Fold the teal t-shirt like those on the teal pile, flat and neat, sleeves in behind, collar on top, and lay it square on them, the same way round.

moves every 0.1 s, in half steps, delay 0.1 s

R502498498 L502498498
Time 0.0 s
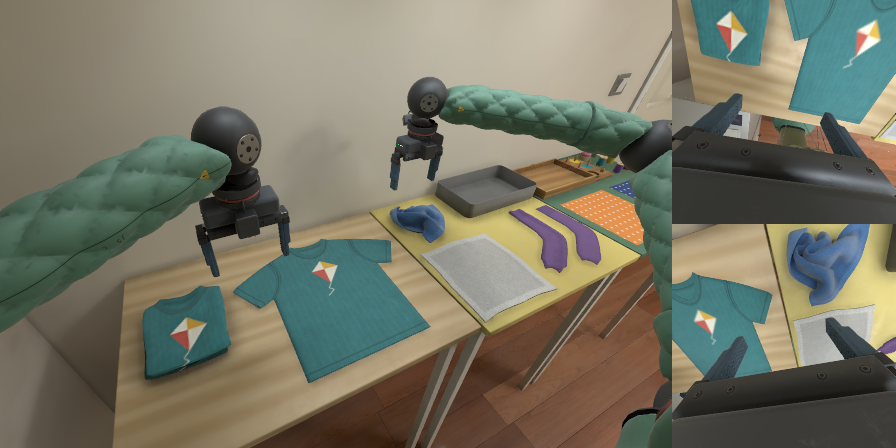C537 R552604438500600500590500544110e675566412 L465596353500600500590500543110e402561246

B497496500
B489486500
B480475500
B477471500
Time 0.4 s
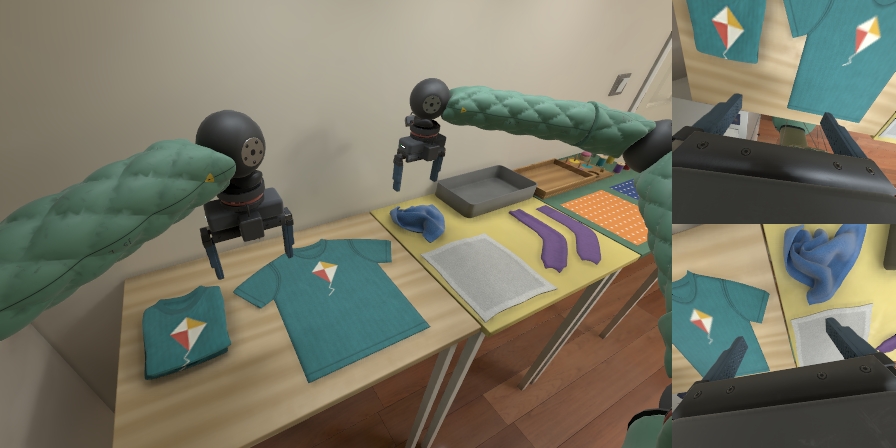C537 R556604437501600500590499544110e678566411 L468597353501600500590500544110e405561245

B480475500
B488485500
B492492507
B487490521
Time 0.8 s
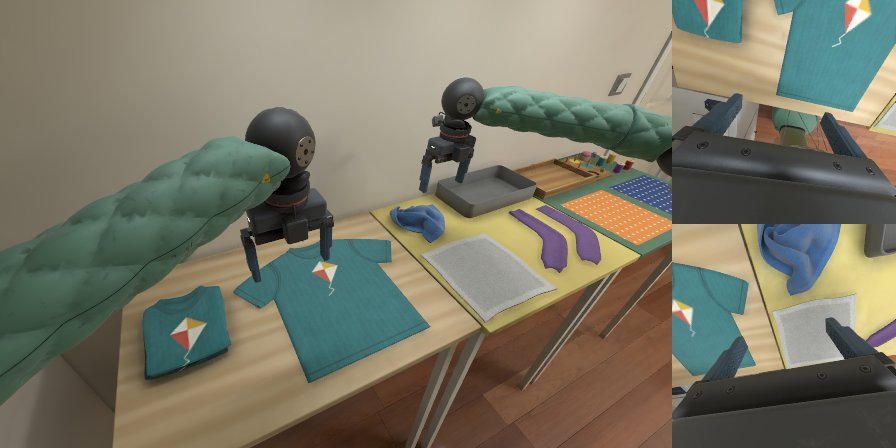C537 R570603434499600500590501544110e691566409 L483595349499600500590501544110e418561242

B478482538
B470475551
L520484491 B465471559
B466472557
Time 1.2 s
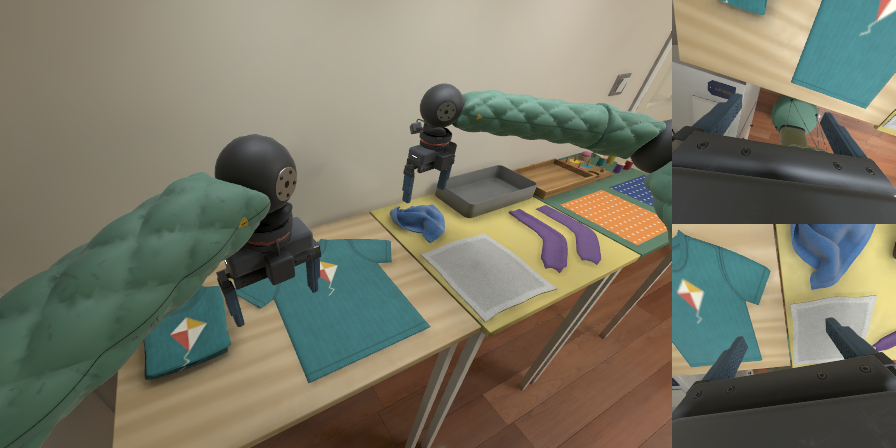C537 R557603423500600500584500555110e684566412 L481596327500600500584500555110e430561217

B471475550
B479483537
B490493518
hold
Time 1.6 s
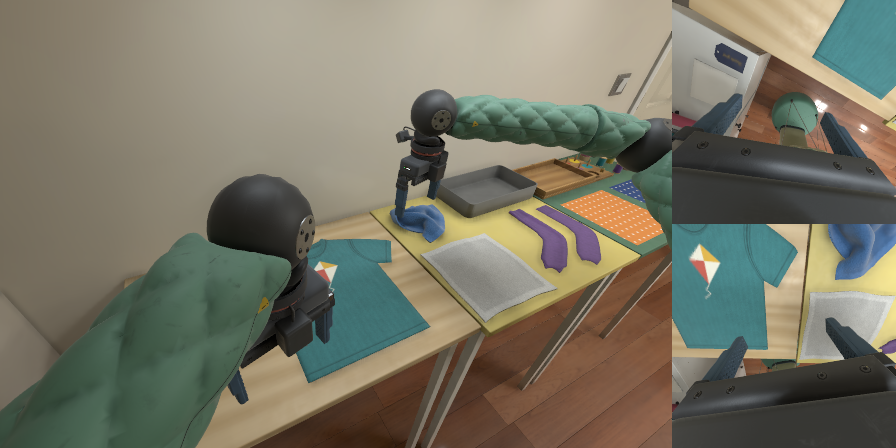C537 R548604410500600500576500565110e673566416 L485595306500600500576500565110e450561187

hold
hold
hold
hold
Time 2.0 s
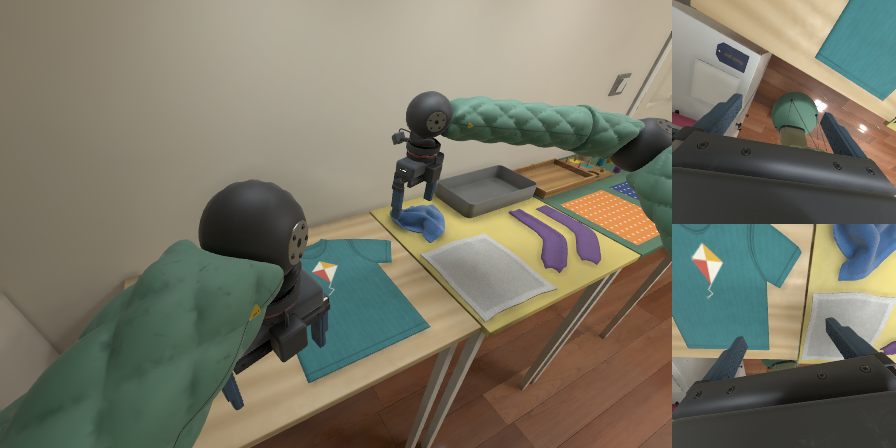C537 R547604410500600500576500565110e672566416 L484596305500600500576500565110e451561185

hold
hold
hold
hold
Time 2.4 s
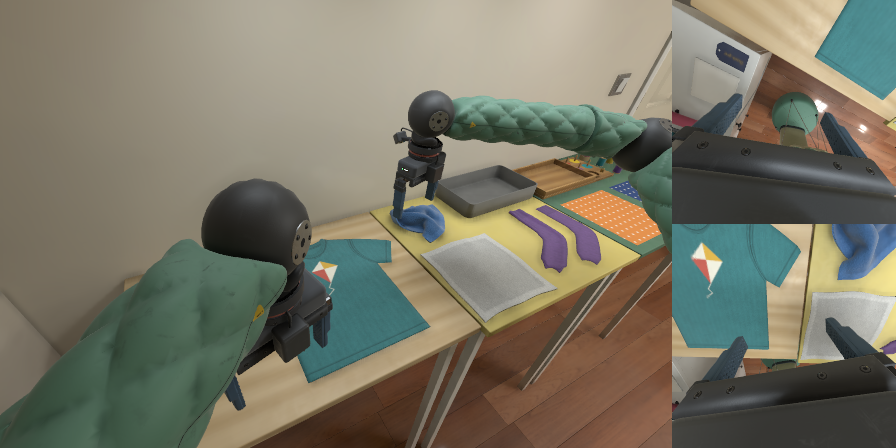C537 R548604410500600500576500565110e673566416 L485596305500600500576500565110e451561185

R497498504500508500496 L498498522500494500496
R492500509500516500492 L493498545500486500492
R488504514500522500500 L488500561500484500500
R488506514500522500495 L488502563500484500494e500480563
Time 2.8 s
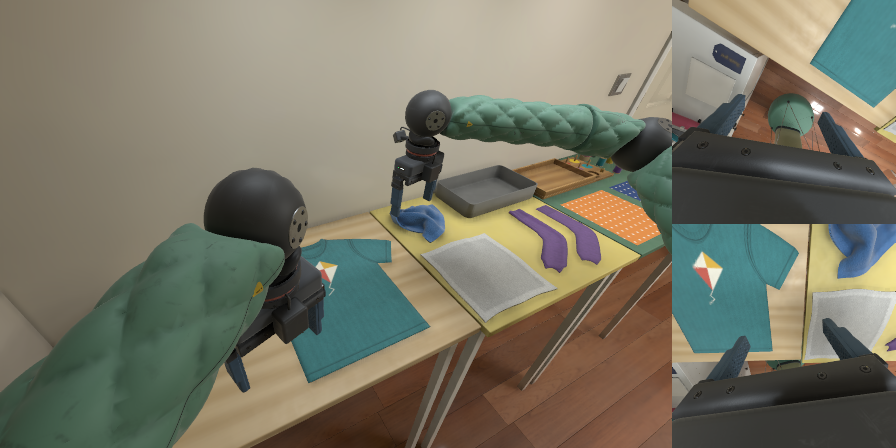C537 R546604411500600500581500559102e672566416 L483596312500600500571500570102e451559190

R486506512500524500500 L488502563500482502500e501478565
R486506512500526502495 L488502563502480502495e501482567
R486506512502526502500 L485506566502480500500e501488569
R484510514502526500494 L485508568502480500495e502490573
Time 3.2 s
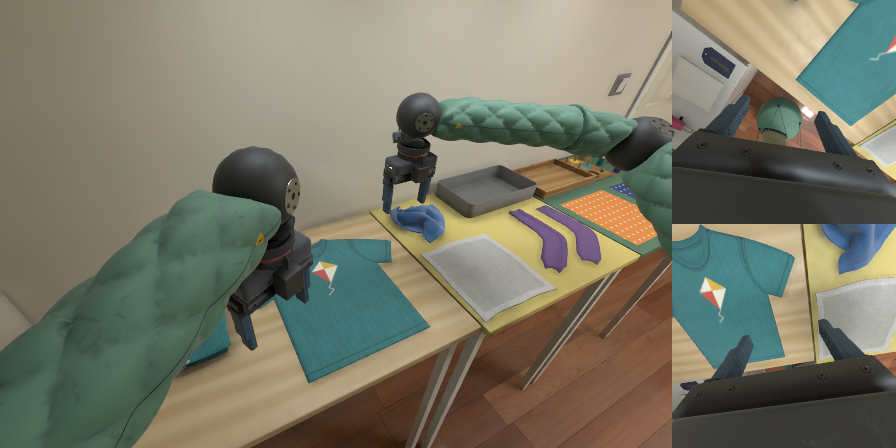C537 R543606414500600500590500543092e669566416 L480597326500600500561500579092e452555202

R481512515500528500500 L484512572500478500500e503492578
R483514515500530500495 L484512570500476500494e503494578
R483514515500530500500 L484514570502476502500e506496576
R481514515500530500495 L484516570502476502495e505498578
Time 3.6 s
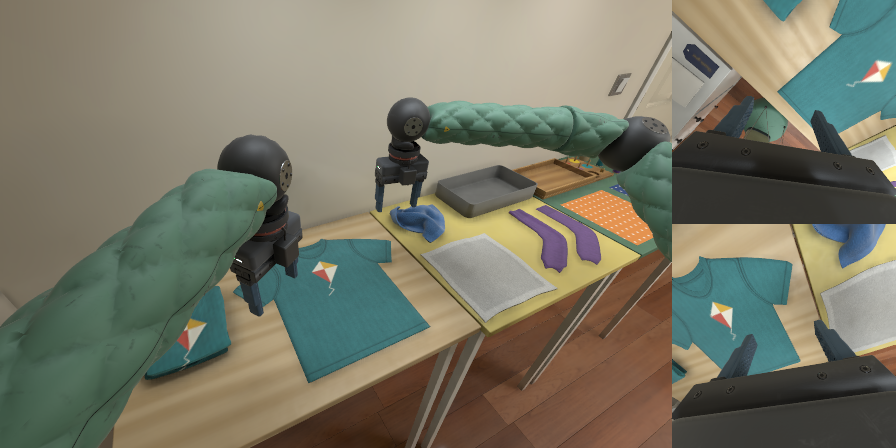C537 R538609418501600500598499522081e665566416 L476600342501600499547500588081e453552216

R482516513500532502500 L484520570502476500500e507502580
R481518515502532502494 L484522570502476500495e509504583
R481520515502534500500 L482524570500474500500e509508581
R479520515500534500496 L483524568502474500495e509510581
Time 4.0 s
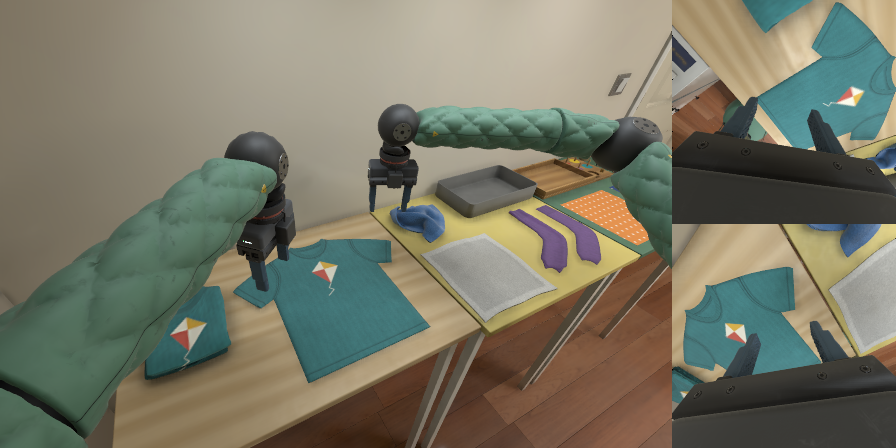C537 R534614422500600500600500498070e661566416 L472605358500600499529500596071e455551230

R479522515500534500500 L483526566502474502500
R482522513500534500495 L484526562502474502495
R482522513502534500500 L484526560502474500500
R482524513502532500496 L484526558500476500496
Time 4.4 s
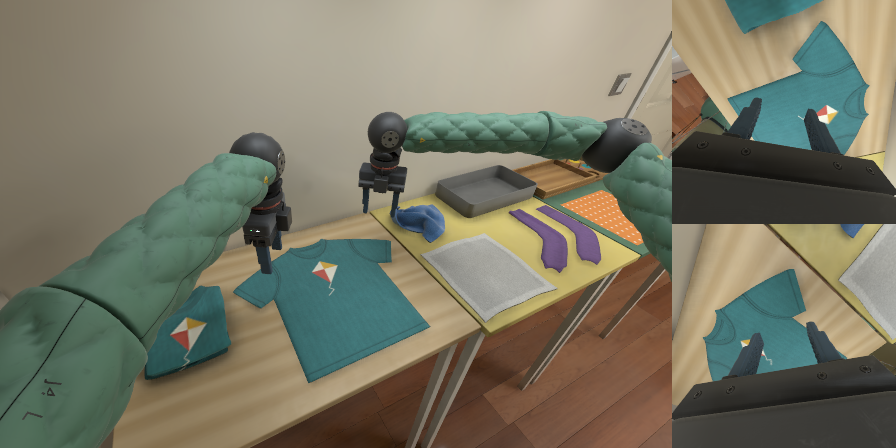C537 R530619425500600500596500472061e657566416 L469612373500600500510500600061e458552244

R480524513500532500500e465510500 L485528554500476500500e516518574
R482526513500534502496e465512500 L485532552502478500496
R482526513502534502500e465512500 L486532550502480502500
R482530511500532500496 L486536546500480502497
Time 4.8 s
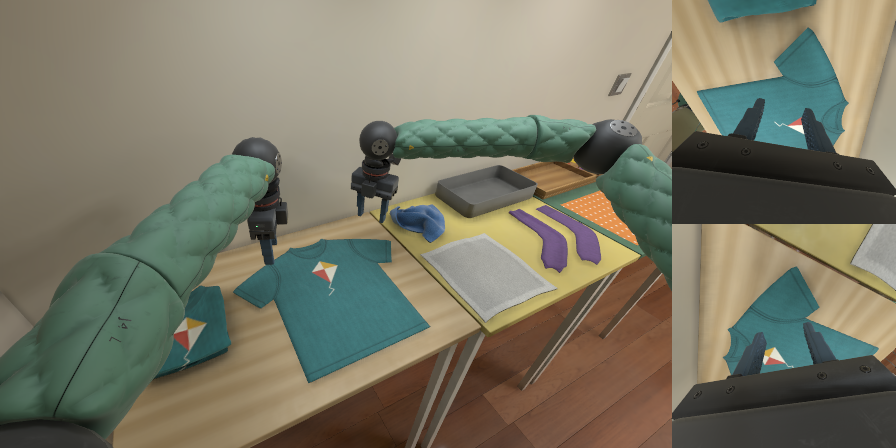C537 R525626429500600500586500449053e652567416 L465619385500600500492500600053e461554256

R482530509500530500500 L487542544500480500500
R484532510500530500500 L487544542502480500497
R484532510502528500500 L488544538502482500500
R487532508502526500495 L488542535502484500497
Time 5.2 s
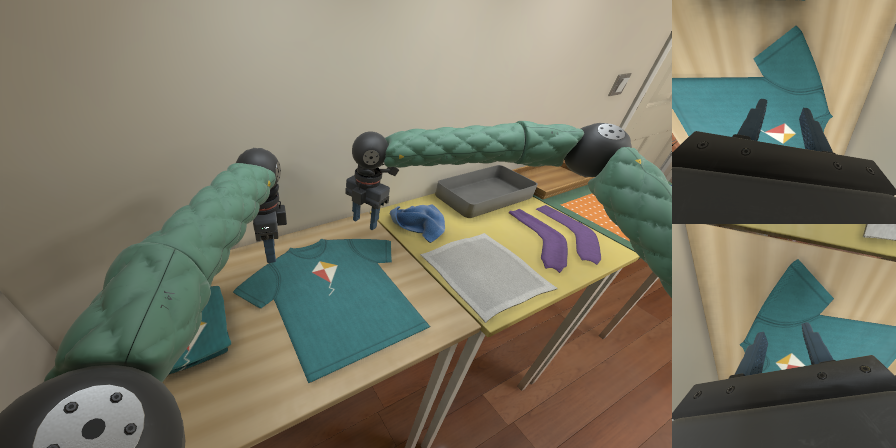C537 R521633432500600500572500431049e648569416 L462628396500600500477500597047e463559267

R487530508500526500500 L491544531502484500500
R487530508500526500500 L491542529500484500500
R487530506500526500500 L492542527500484500500e516536553
R487530504500524500496e468518499 L492542523502486502496
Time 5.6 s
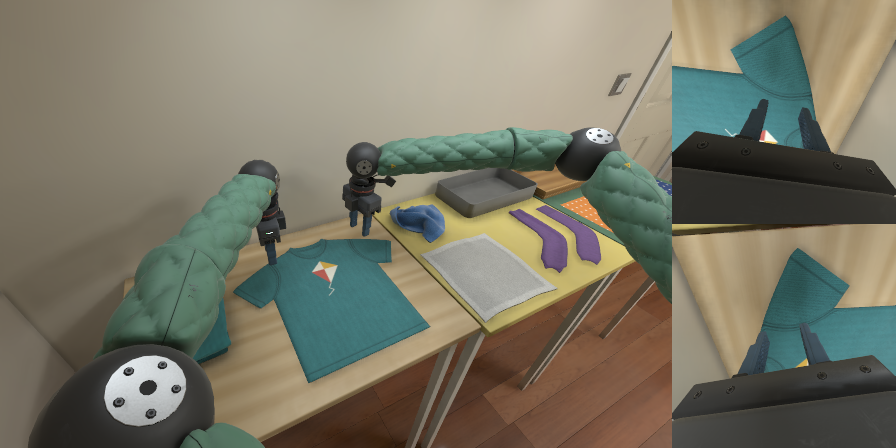C537 R518641434500600500557500418044e644572417 L460639403501600499466501594044e464565275

R489526504500520500500e468516499 L492536521502488502500
R489522504502518500500 L493534517500488500500
R493514503502512500500 L494520509
hold
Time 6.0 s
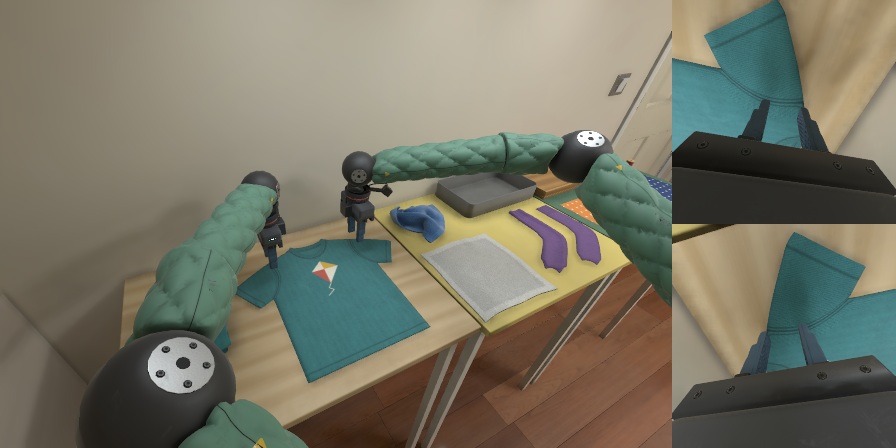C537 R516647436500600500544500410040e641573417 L458647408500600499457501590040e466569282

hold
hold
hold
hold
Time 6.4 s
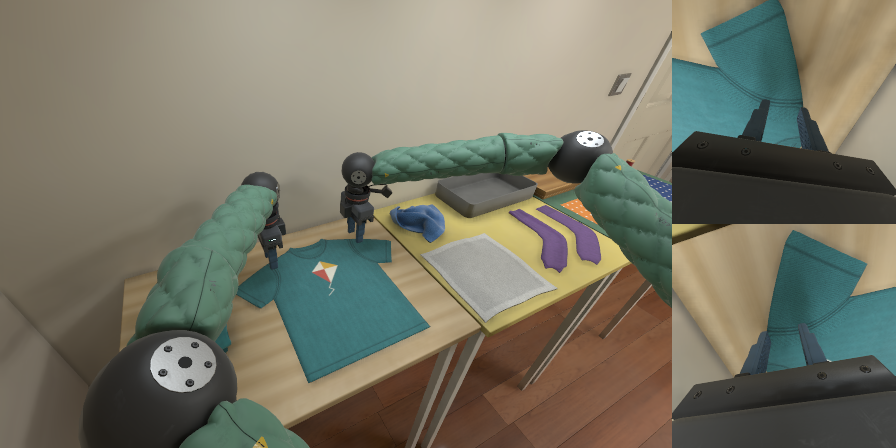C537 R516647436500600500543500410040e641573417 L458647408500600500457500590040e467570282

R501496496 L501496496
R501494494
L499494494
hold
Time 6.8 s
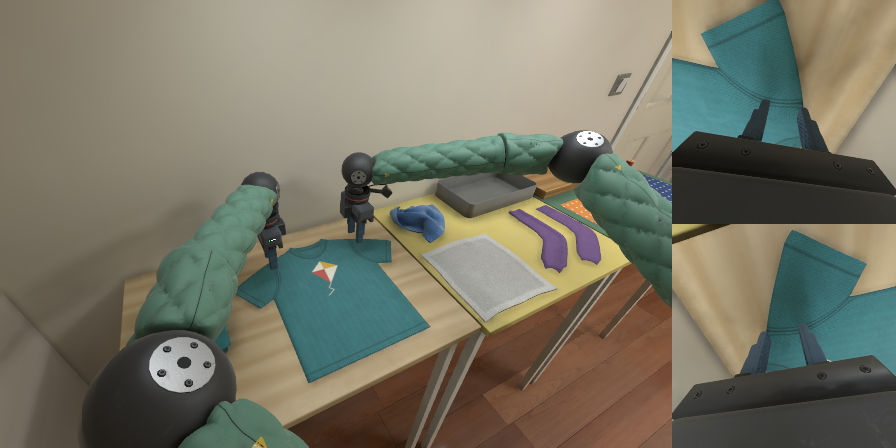C537 R516647435500600500543500410040e641573417 L458647408500600500457500590040e466569282

hold
hold
R498510498 L500510498
R498522498 L500524498
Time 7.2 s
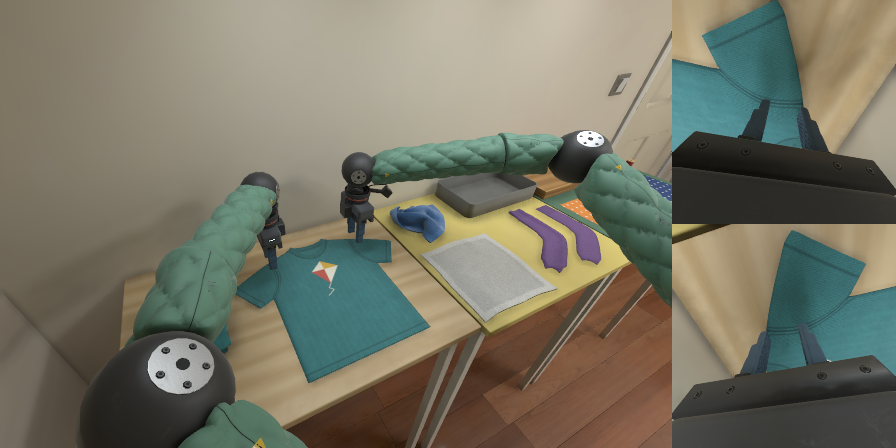C537 R516647436500600500543500410040e641573417 L458647408500600500457500590040e466569282

R498526498 L500528498
R498522498 L500522498
R500516498 L500516498
R500510498 L501510496
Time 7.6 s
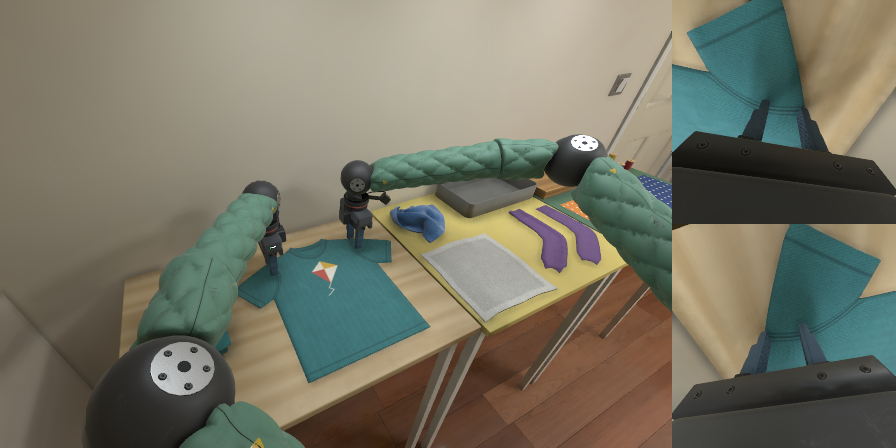C537 R515653436500600500543500410040e640576417 L458653408500600500457500590040e466572282

R501508496 L501506496
R501506496 L501506496
hold
hold
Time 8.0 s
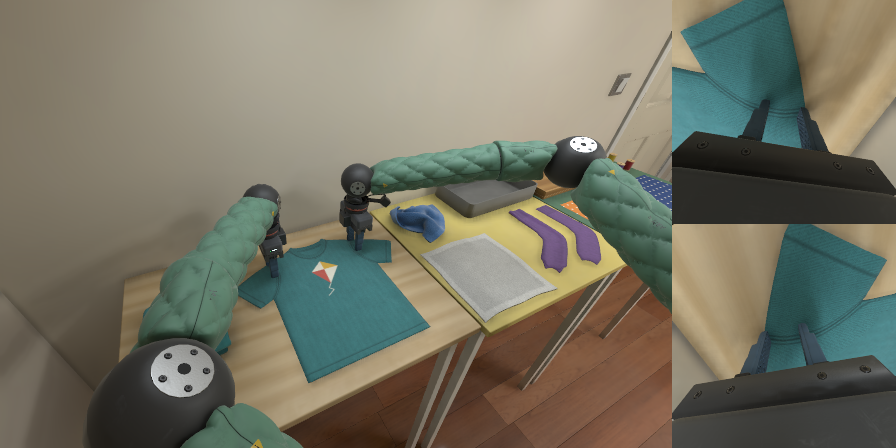C537 R516655435500600500543500410040e640577418 L458655408500600500457500590040e465573282

hold
R503502496500500500494 L501502496500500500494
R503502492500500500490 L503502492500500500490
R504502490500500500490 L504502490500500500490
R504502490500500500490 L504502490500500500490
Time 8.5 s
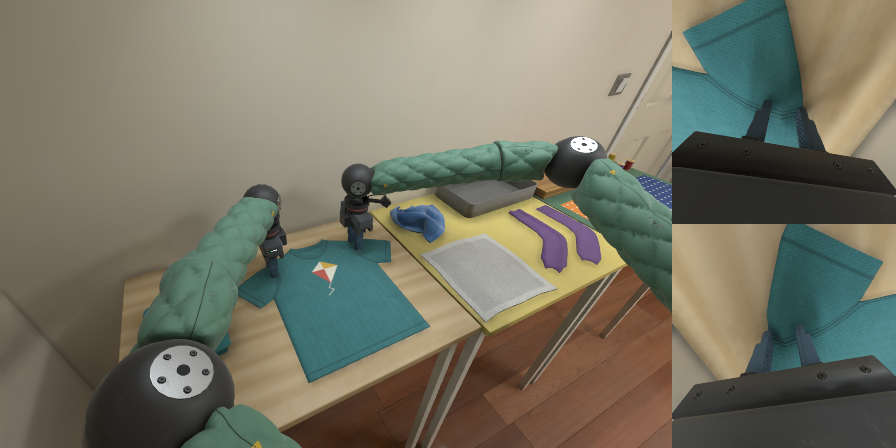C537 R516655435500600500543500410030e640577418 L459655407500600500457500590030e465573282

R504502490 L502502490500500500492
R504502490500500500494 L502502490502500500490
R504502490 L502502490
R504502490502500500493 L504502490500500500493
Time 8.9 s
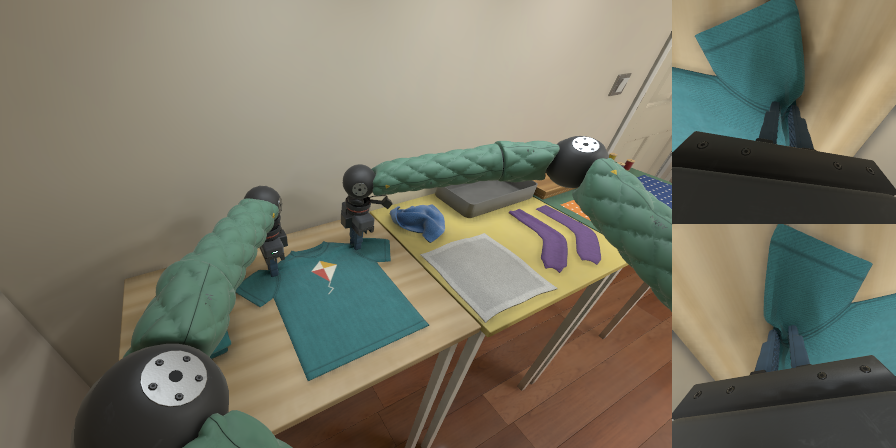C537 R516655433500600500543500410015e641577418 L459655406500600500457500590015e464573281

R506502489500500500493 L504502488500500500493
R506502489500500500495 L504502488500500500495
hold
L501502494
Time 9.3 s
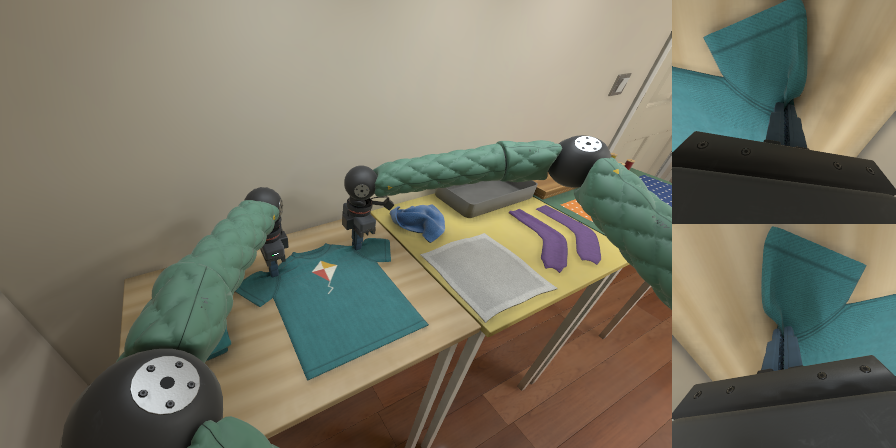C537 R517655432499600500543501410003e642577418 L460655404500600500457500590004e464572279

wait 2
R503496494 L501496494
R503490492 L501488492
R504482490 L504482490
R504476490e485494495 L504476490
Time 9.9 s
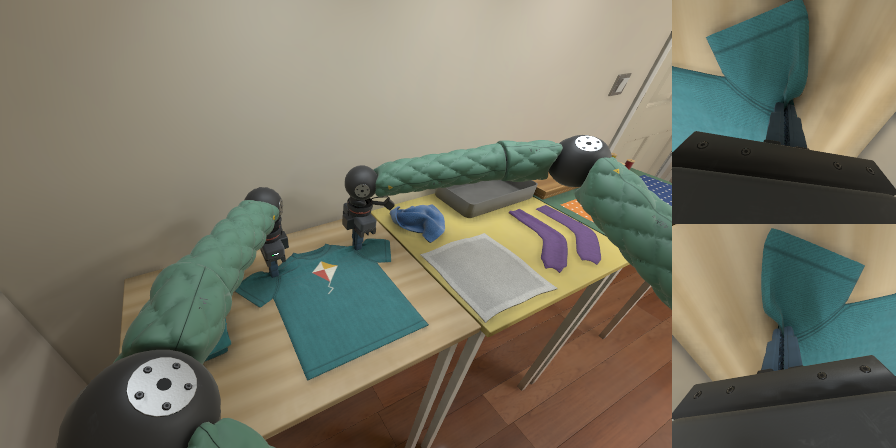C537 R517654432499600500543500410003e643576418 L460654404500600500457500590004e463572278

R506472491 L504472490
R506470491 L502470490
R503468492 L501468492e508498511
R501466492 L503466492
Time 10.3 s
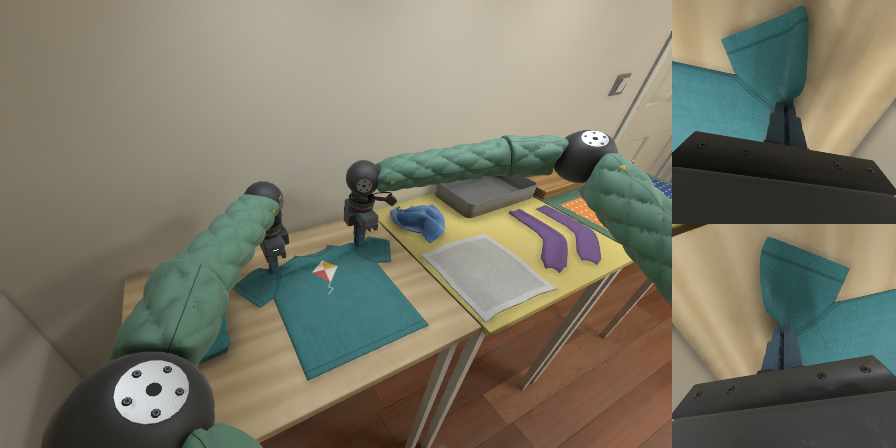C537 R518649430499600500543500410003e644573417 L461649402500600500457500590004e463569276

R503462492 L503462492
R503458494 L501460492
R503454496502500500500 L501454496502500500500
R500452498506500501500 L500452498504500503500
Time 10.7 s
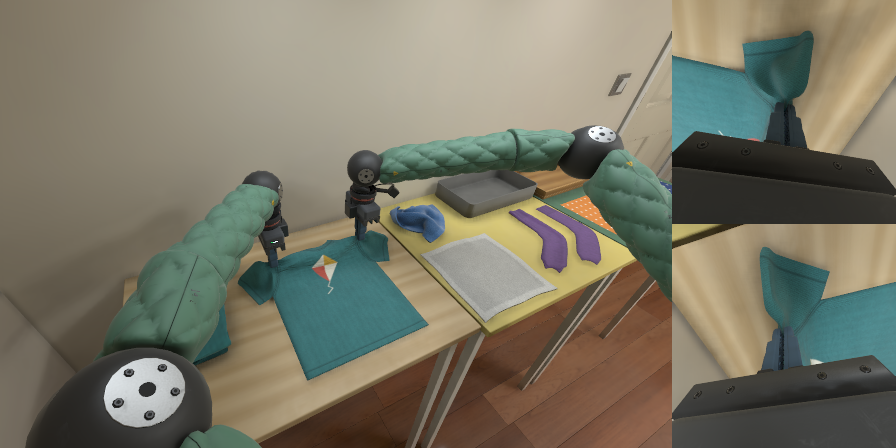C537 R519642429499600500543500410003e645570416 L461642401500600500457500590004e464565275

R500448498508500503500 L500448498506500503500
R500444498508500503500e489480492 L500444498508500503500e508486501
R500440498508500503500e489478490 L500440498507500505500
R498436498508500503500e487482490 L500438498507500505500
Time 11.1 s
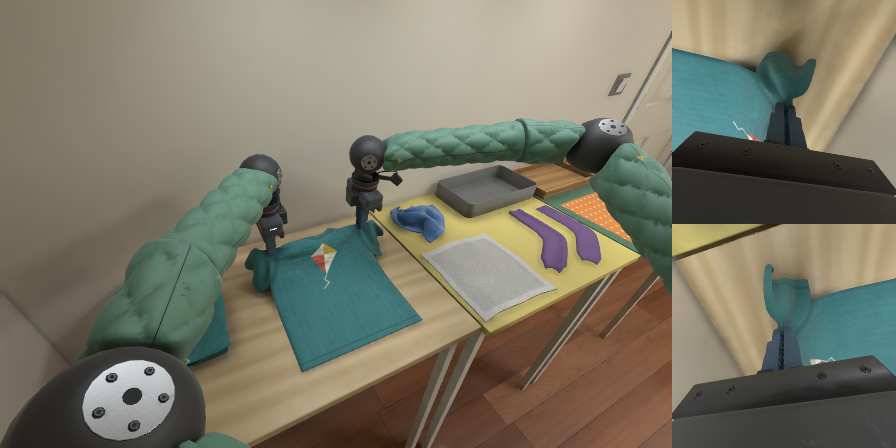C537 R519631429498600505543505410003e647565414 L461631401498600504457495590004e465560272

R498434502508500503500e489482490 L498436500510500504500
R498434502510500504500 L498434502510500504500
R498432502510500504500 L498432502510500504500
R500436502510500504500 L498436502507500505500
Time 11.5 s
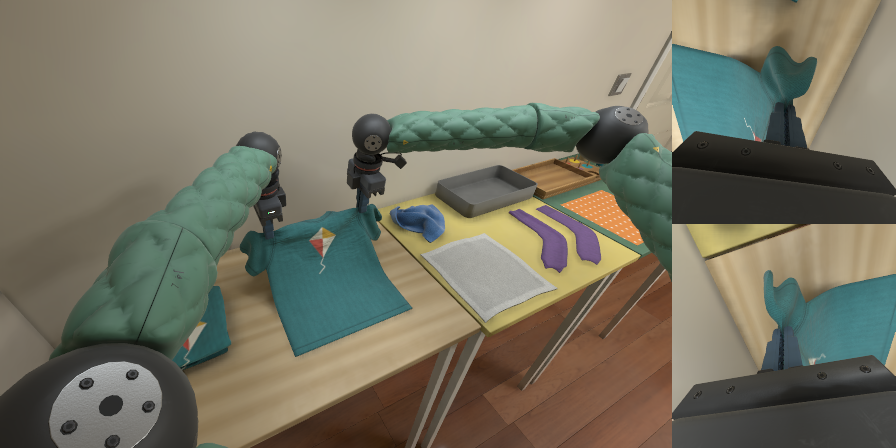C537 R518617430495599511543512410003e648558412 L461617402495599511457488590004e466553268

R499436504510500504500 L497436504507500505500
R497438504509500506500 L499436504510500504500
R498440502507498505500e488482488 L498440502510498504500
R497442504510498504500 L495444503509498506500e513490510
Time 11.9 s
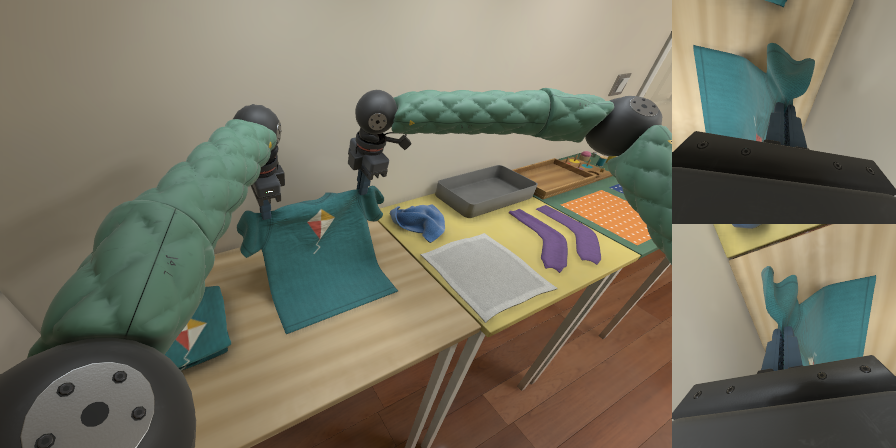C537 R518604431492598517542519411003e649553409 L461604403492598517458482589004e468549266

R495446505510500504500 L495448507509500506500e514492514
R494448511510500504500 L494446511510500504500e511496518
R491452515509500506500 L492454513508500503500
R491454517509500506500 L491454517509500506500
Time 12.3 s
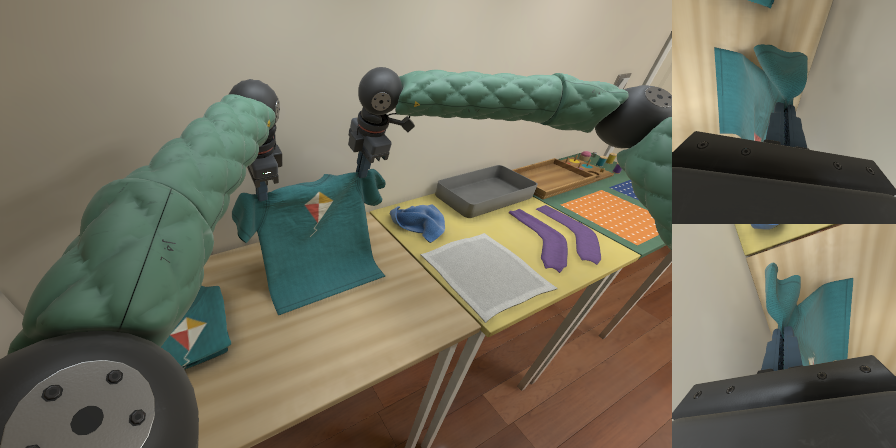C537 R517593433489597523542525413003e649547406 L459593405489597523458475587004e470545265

R491454519508500503500 L491454519509500506500
R491456519508500503500 L491456517508500503500
R489458518510500504500 L489458518508500503500
R491464519510500504500 L489464518507500505500
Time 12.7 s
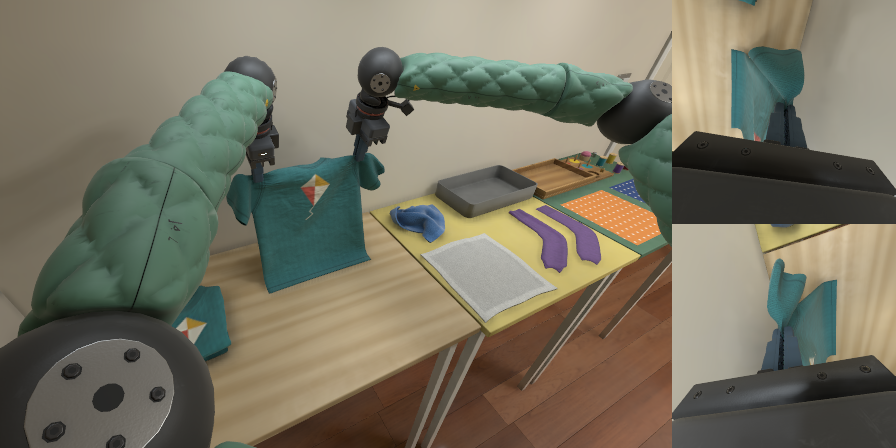C537 R515583437486595528541532415003e648545404 L457583409486595528459468585004e473543267

R489466518508500503500 L491466519507500505500
R491468521506500503500 L491468521508500503500
R491472519506500503500 L491472519508500503500
R491474517506500503500 L489474516506500503500
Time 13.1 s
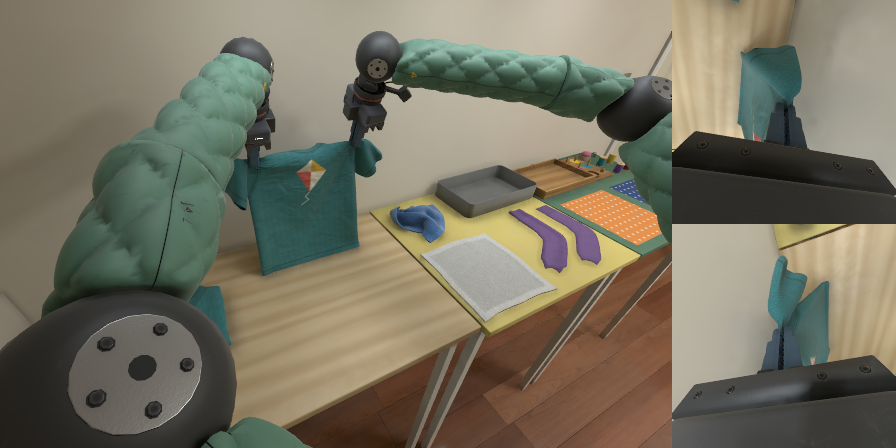C537 R512576442484593533541537416003e646543403 L455576414484593533460463584004e475542270

R491476515506500503500 L491474515506500503500
R491476515506500503500 L492476513506500503500
R494480511506500503500 L494480511
R494482509 L494484509504500503500
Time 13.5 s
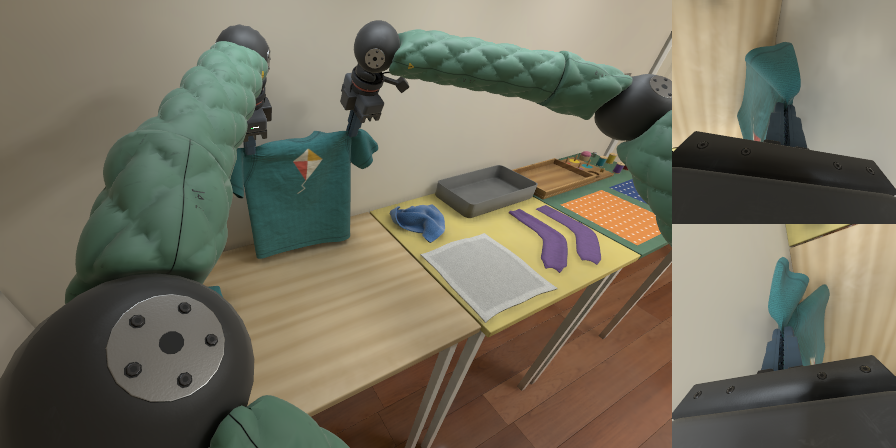C537 R510572446482591536540541418003e644542402 L453572418482591537461459582004e477542273

L497490504
hold
R501496496502500500500
hold
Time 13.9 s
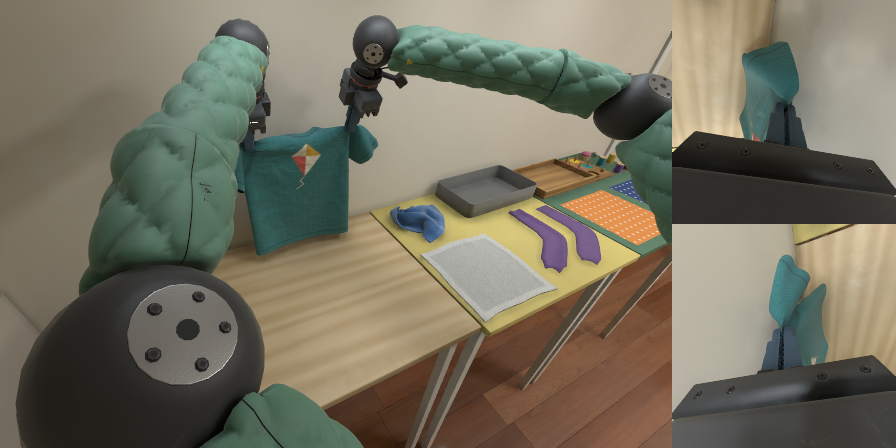C537 R510570448481591538539542418003e643542402 L452570420481591538461458582004e478542274

hold
hold
hold
L501496496
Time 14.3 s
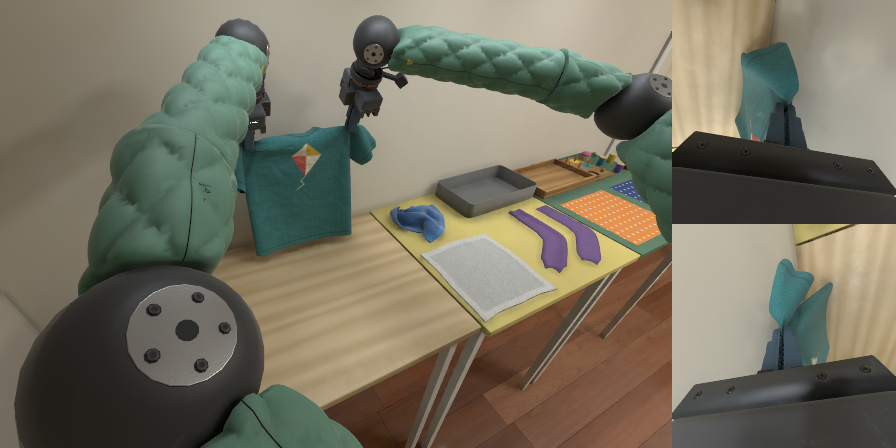C537 R510570448481590538539543419003e643542402 L452570420481591538461458582004e478542274

hold
hold
hold
hold
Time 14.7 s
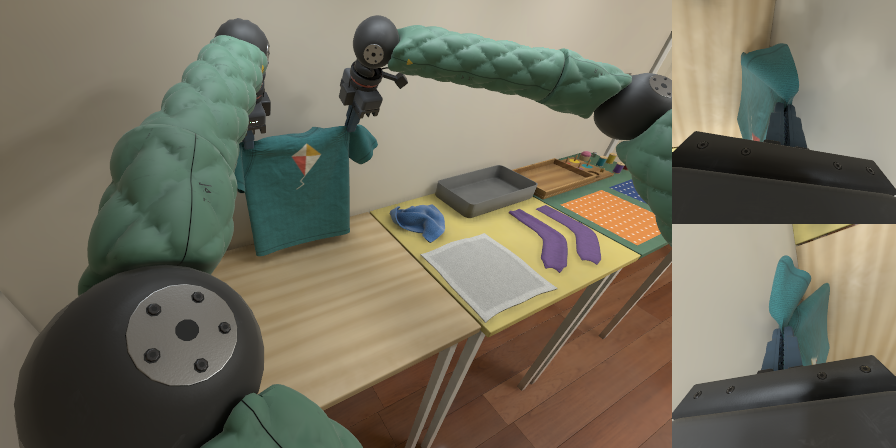C537 R510570448481590538539543419003e643542402 L452570420481591538461458582004e478542274

hold
hold
hold
hold
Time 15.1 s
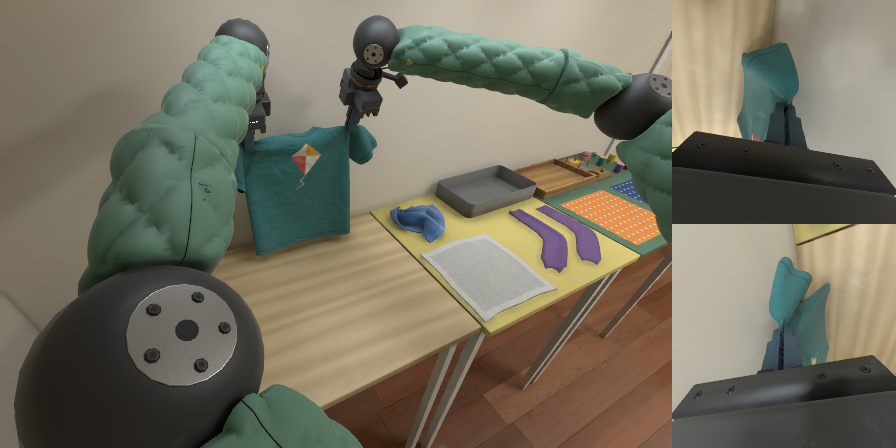C537 R510570448481590538539543419003e643542402 L452570420481591538461458582004e478542274

hold
hold
hold
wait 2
R497498504 L497498504
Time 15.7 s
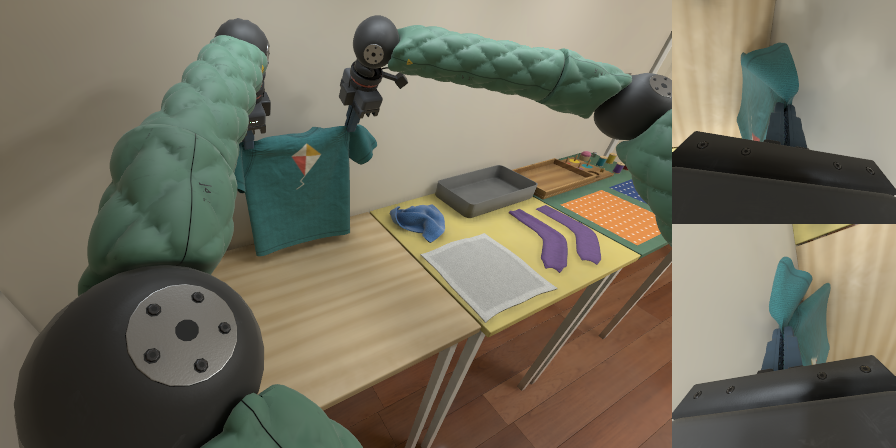C537 R510570448481590538539543419003e643542402 L452570420481591538461458582004e478542274

R494498511500498498500 L494498509500502500500
R492500513500496498500 L492502513500504502500
R494502511502496498500 L492504511500504502500e512520538
R497502508502496498500e474510500 L497504508500504502500
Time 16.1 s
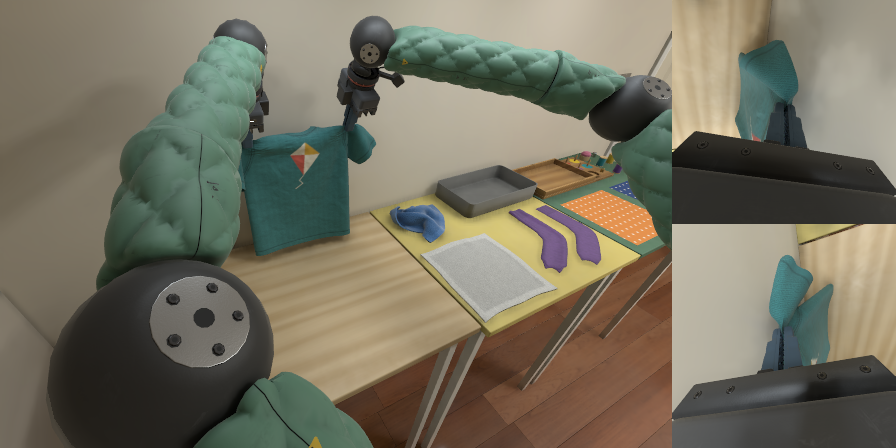C537 R508571451482591538541542419003e641542402 L451571423482591538463458583004e479543277

R497502504502496498500 L500500502500504502500
R498502498502496500500 L498504498502504502500
R499508494502496498500 L499508494502504502500
R504514488502496498500 L502514488500504502500
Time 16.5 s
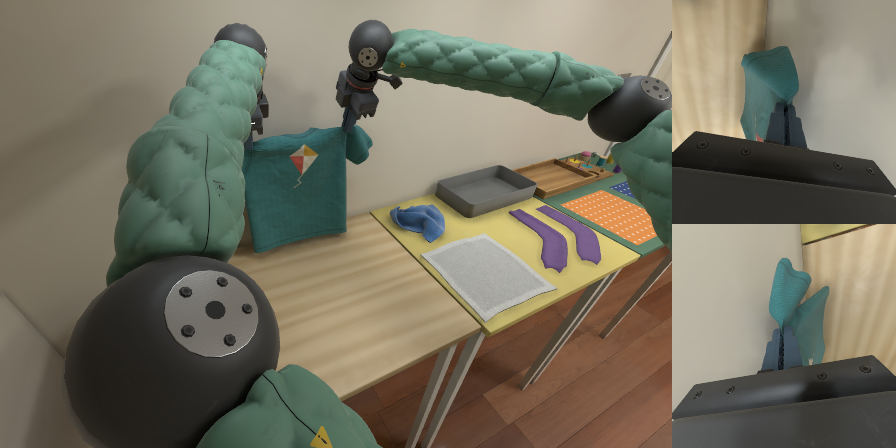C537 R508572452481590538544543421003e640543402 L450572424482590538466457584004e479544278

R507518483502496498500 L507518483500504502500
R512520478502496498500 L512520478502504502500
R513522472504494499500 L515522472501506504500
R513522470504494499500 L513524468501506504500
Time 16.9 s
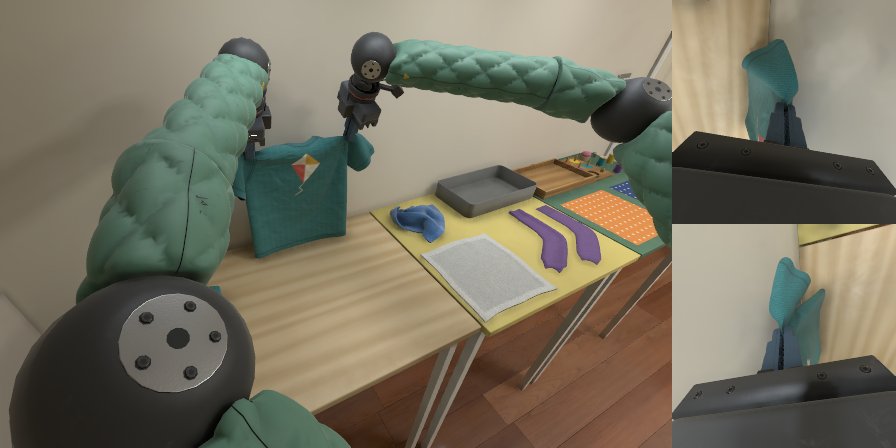C537 R509577449481590539547543423003e643543403 L452577421481590539469457585004e476544274

R515524468504492499500 L513526468501508504500
R516526466506492499500 L514528466503508505500
R518530462506492499500 L518530462503508507500
R519530459507492497500 L519528459503508507500
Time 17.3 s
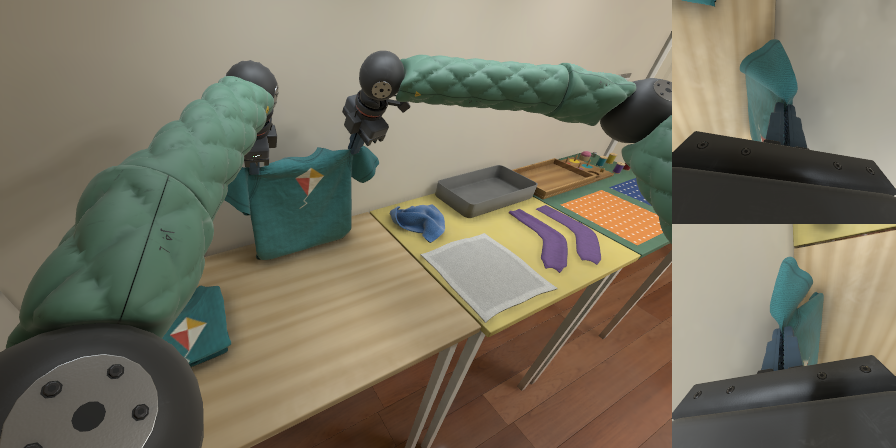C537 R512583442480588542552546428003e649544404 L455583414480589542476454585004e471544265

R521532459507490497500e509506506 L519530457501510506500e481508470
R519534457507492497500 L521534457503508507500e483508471
R521534457506494499500 L521536457503508507500e481512470
R521536457506492499500 L520536455503508505500e481514470
